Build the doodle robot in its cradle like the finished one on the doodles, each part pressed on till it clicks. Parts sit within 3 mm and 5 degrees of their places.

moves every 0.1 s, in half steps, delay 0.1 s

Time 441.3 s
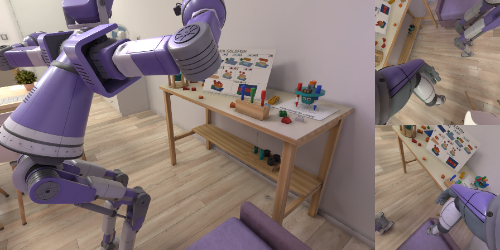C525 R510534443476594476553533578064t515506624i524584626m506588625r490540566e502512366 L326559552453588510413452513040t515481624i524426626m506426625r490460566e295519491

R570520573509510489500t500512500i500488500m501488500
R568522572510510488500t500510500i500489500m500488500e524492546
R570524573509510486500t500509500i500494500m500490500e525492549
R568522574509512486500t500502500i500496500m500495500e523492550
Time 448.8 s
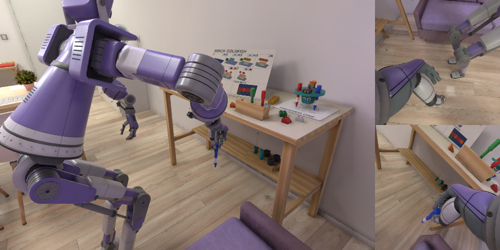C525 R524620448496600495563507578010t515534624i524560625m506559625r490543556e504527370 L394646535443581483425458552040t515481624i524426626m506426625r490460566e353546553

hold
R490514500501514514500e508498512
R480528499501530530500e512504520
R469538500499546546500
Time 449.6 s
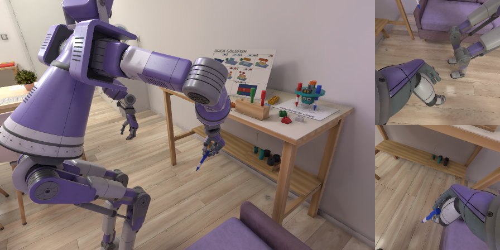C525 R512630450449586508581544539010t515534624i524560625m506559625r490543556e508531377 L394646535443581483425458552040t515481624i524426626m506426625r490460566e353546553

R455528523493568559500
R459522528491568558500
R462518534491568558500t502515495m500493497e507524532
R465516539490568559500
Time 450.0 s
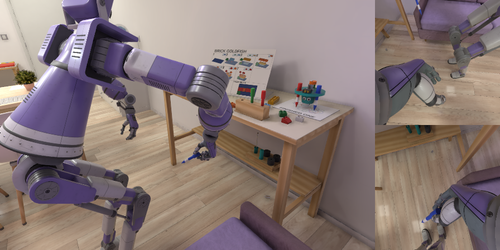C525 R502635457428559537562578497010t515534624i524560625m506559625r490543556e509536384 L394646535443581483425458552040t515481624i524426626m506426625r490460566e353546553

R470512543489566558500
R476510545487566557500
R479508547487566557500
R484508551487568559500
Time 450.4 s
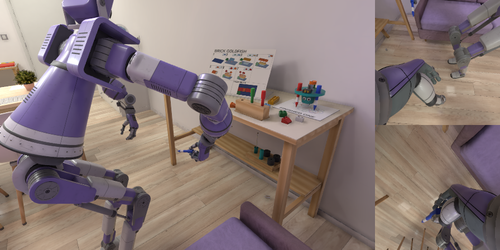C525 R496637467435533568515594469010t515534624i524560625m506559625r490543556e510543390 L394646535443581483425458552040t515481624i524426626m506426625r490460566e353546553

R489506551486568561500
R496506551486566561500
R501506552486566561500
R506508552486566561500
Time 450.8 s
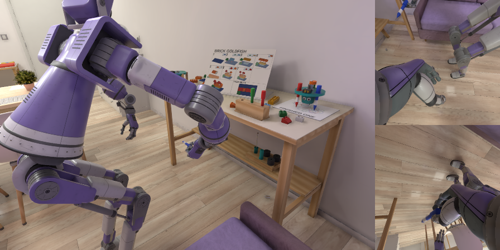C525 R495638479465518592456583467010t516534624i524560625m506559625r490543556e507551394 L394646535443581483425458552040t515481624i524426626m506426625r490460566e353546553

R513510550486564561500
R517512548488562562500e484536523
R520512545489562564500e482534522
R525514542492562563500e478536518
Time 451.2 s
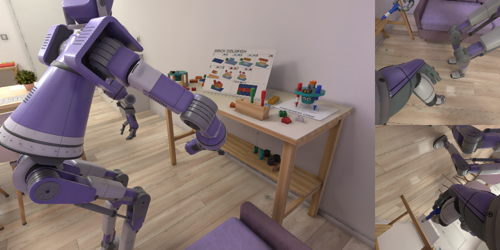C525 R499640489498520598417554487010t516534624i524560625m506559625r490543556e504560399 L394646535443581483425458552040t515481624i524426626m506426625r490460566e353546553

R529516540493564565500
R532520534495564566500 L500500500
R536524529495564566500
R539526522498562566500
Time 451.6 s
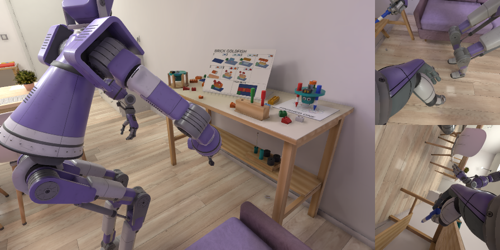C525 R507645498533535587406503534010t516534624i524560625m506559625r490543556e498568403 L394646535443581483425458552040t515481624i524426626m506426625r490460566e353546553

R540528517501562565500
R539532509502562564500
R540536505505564563500
R539540496508564563500
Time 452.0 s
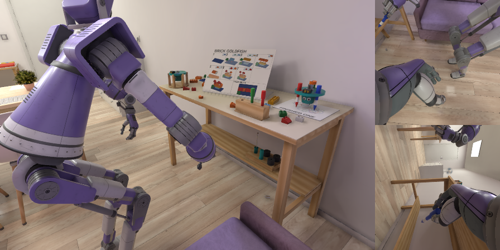C525 R517652501547556568441463572010t516534624i524560625m506559625r490543556e491576406 L394646535443581483425458552040t515481624i524426626m506426625r490460566e353546553

R537542489509564562500
R535546482510566560500
R533548475514568558500
R530550467515568557500
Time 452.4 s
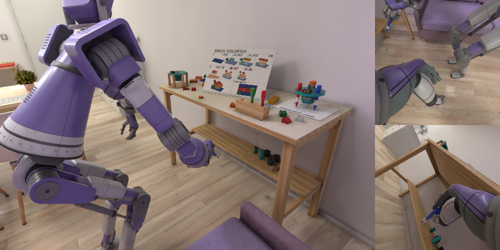C525 R524662497545574550502444583010t516534624i524560625m506559625r490543556e482583410 L394646535443581483425458552040t515481624i524426626m506426625r490460566e353546553

R525552461515568554500
R518544463515558541500e465516520
R511532470511542527500e476510519
R507516485504522514500e487506510
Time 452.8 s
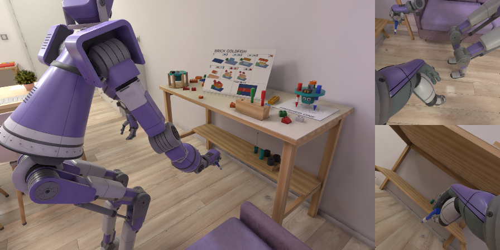C525 R529672489536584541556446562010t516534624i524560625m506559625r490543556e473589415 L394646535443581483425458552040t515481624i524426626m506426625r490460566e353546553

Rt501513496i498494498m500494498
Rt501510497i498495498m500496498
hold
hold
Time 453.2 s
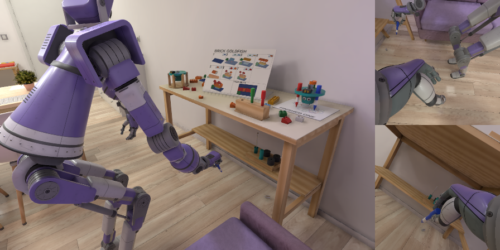C525 R529674488535585539562448558011t516534624i523561625m507560625r490543556e471589416 L394646535443581483425458552040t515481624i524426626m506426625r490460566e353546553

R500504500e499504502 L500504500
R500512500e496512502 L498512499e497516497
R500520500e494522501 L498520499e491530495
R497528500e494530498 L498526499e489538494
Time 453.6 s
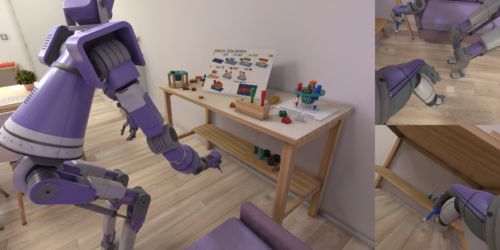C525 R529676488535585539562448558011t516534624i523561625m507560625r490543556e471590416 L393648535443581483425458552040t515481624i524426626m506426625r490460566e352547553

R497534500e496536499 L500534500e491544495
R500542500e496540505 L500542500e494550495
R500550500e498542512 L498550499e495556493
R500554500e501542521 L500554500498500499500e498558493
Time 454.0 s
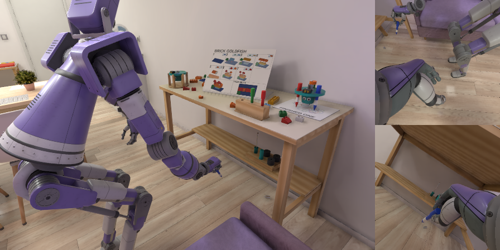C525 R528684488535585539562448558011t516534624i523561625m507560625r490543556e470598417 L393656535443580483425458552040t515481624i524426626m506426625r490460566e351557552

R501550498e501542511 L500548500e498554496
R500546500e500544503 L500544500500500500500e498548499
R500544500e498546496 L500542500e497548500
R500542500e498546493 L500542500e497548500
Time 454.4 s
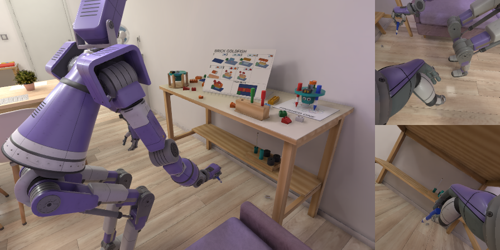C525 R528695487535585539562448558011t516534624i523561625m507560625r490543556e470607419 L393667535443580483425459552040t515481624i524426626m506426625r490460566e350568551

R500542500499500502500e498546493 L500542500e497548500
R500542500e498546493 L500542500e497546500
R500542500e498546496 L500542500e499546502
R501542498t500510497e498546493 L500540500e499544502
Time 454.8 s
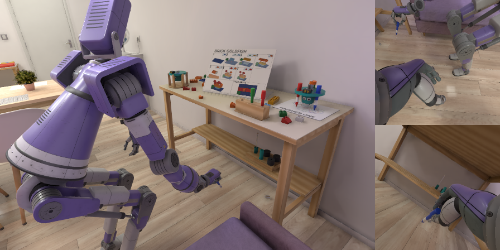C525 R528704488534586539562448559011t516534624i523561625m507560625r490543556e469617418 L393676535443580483425459552040t515481624i524426626m506426625r490460566e349578551

R500540500e498548490 L500540500e497544503
R500542500e498548493 L500542500499500502500e497546503
R500540500e498546493 L500540500e497544503
R499540502e496548492 L500540500e497544503
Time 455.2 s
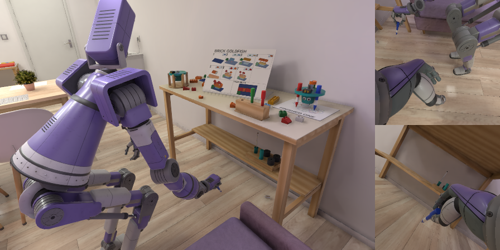C525 R529712487535586539562448559011t515534624i523561625m507560625r490543556e469627417 L393684535443580482425459552040t515481624i524426626m506426625r490460566e349588551

R500540500e495550491 L500540500e496542505
R500540500e493550489 L500540500e496542505
R500542500e496550492 L500542500e496544505
R502538501e496548492 L500540500e496542505
